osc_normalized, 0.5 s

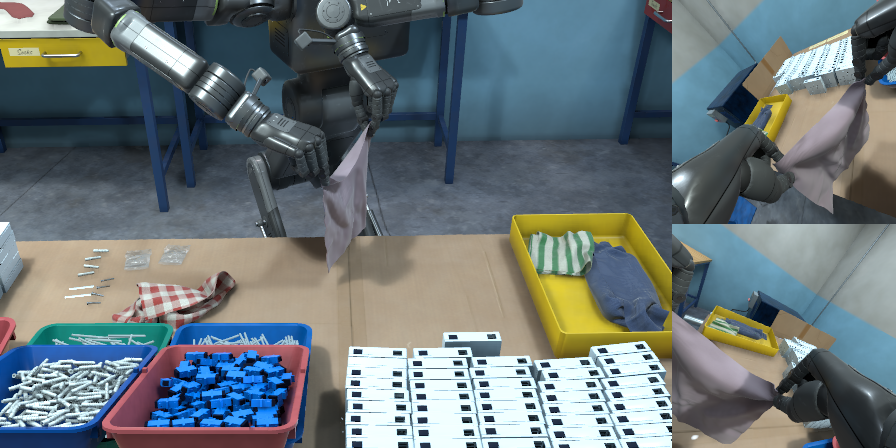R 467 -273 231, 18 30 -94, 74 59 33, 0, tips 15 40 125, 19 53 126, 7 45 63, -10 43 56, -22 41 51. L 336 -108 237, 8 -3 -100, -95 -31 -6, 0, tips 15 -39 124, 17 -53 125, 6 -45 63, -10 -43 56, -22 -42 51. Base. Camera 1429 -704 808, -76 36 -53, 44 90 -1

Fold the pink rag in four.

[-0.315, -0.153, -0.028, 0.169, -0.248, -0.223, 1.00, 0.000, 0.000, 0.000, 0.000, 0.000, 0.000, 0.000, 0.000, 0.000, 0.000, 0.000, 0.000, 0.000, 0.000, 0.000, 0.002, 0.026, -0.008, 0.001, -0.065, -0.124, 1.00, 0.000, 0.000, 0.000, 0.000, 0.000, 0.000, 0.000, 0.000, 0.000, 0.000, 0.000, 0.000, 0.000, 0.000, 0.000, 0.000, 0.000, 0.000]
